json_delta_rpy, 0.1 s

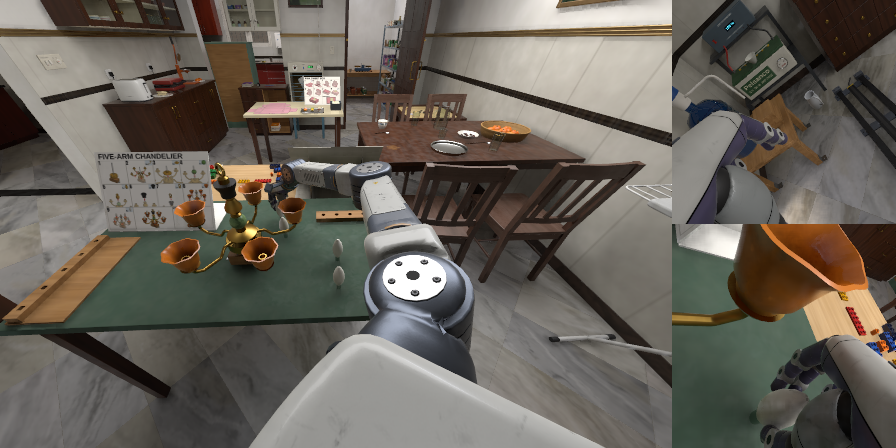R 630 -628 838, 0 0 -100, 98 -21 0, 28, tips 15 24 124, 24 68 125, 6 67 125, -10 40 64, -21 39 57. L 449 551 1077, 8 4 -100, -86 -50 -9, 96, tips 15 10 124, 24 -101 126, 6 -104 125, -10 -40 66, -22 -39 59. Base. Head -63 40. Camera 89 -76 1374, 35 -68 -64, -89 -46 0

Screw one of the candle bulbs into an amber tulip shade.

{"right": {"grip": 0.14, "thumb": {"thumb_x": 0.2, "thumb_y": 1.4, "thumb_z": 0.0}, "index": {"index_x": -0.1, "index_y": -1.2, "index_z": 0.3}, "ring": {"ring_x": 0.0, "ring_y": 0.0, "ring_z": -0.9}}}
